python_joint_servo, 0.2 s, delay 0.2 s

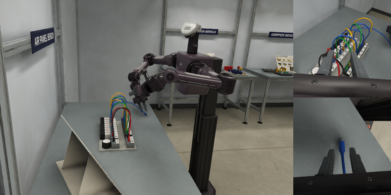R joints 83 56 -108 109 -72 11 89, 333 -208 49, -34 19 -92, -73 57 39, 29. L joints 85 95 -77 109 -43 41 -114, 498 309 346, 44 -76 -48, -86 -50 0, 33. Torso joints 772. Base. Camera 697 1634 742, -19 -94 -30, -98 19 5
right.servo_j([1.444, 0.973, -1.888, 1.902, -1.255, 0.195, 1.551])
right.gripper.move(0.029)
left.servo_j([1.476, 1.663, -1.351, 1.900, -0.745, 0.718, -1.982])
left.gripper.move(0.033)
torso.move(0.772)
base.move(0.000, 0.000, 0.000)

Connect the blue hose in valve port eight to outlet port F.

right.servo_j([1.396, 0.955, -1.899, 1.887, -1.211, 0.157, 1.549])
